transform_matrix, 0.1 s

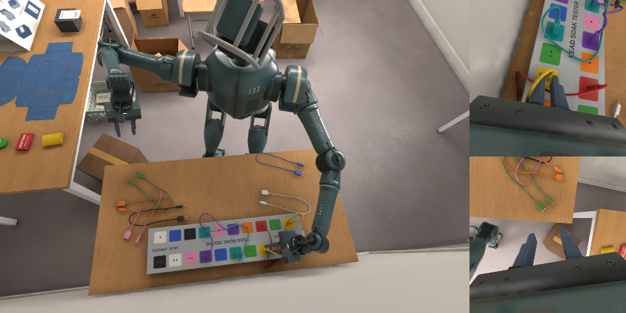R 316 -400 262, 36 -13 -92, 51 -80 31, 42. L 638 215 74, 17 -66 -73, -97 -25 0, 11. Base. Camera 697 48 1045, -41 -2 -91, -15 99 4
right matrix: 0.781 0.511 0.359 0.316 0.584 -0.801 -0.132 -0.400 0.220 0.313 -0.924 0.262; gripper: 0.042
left matrix: 0.183 -0.968 0.173 0.638 -0.706 -0.251 -0.662 0.215 0.684 -0.001 -0.730 0.074; gripper: 0.011
base: 0.000 0.000 0.000

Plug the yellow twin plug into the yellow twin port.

right matrix: 0.781 0.511 0.358 0.317 0.584 -0.801 -0.132 -0.400 0.219 0.313 -0.924 0.262
left matrix: 0.188 -0.967 0.172 0.638 -0.712 -0.255 -0.655 0.216 0.677 0.000 -0.736 0.060; gripper: 0.000
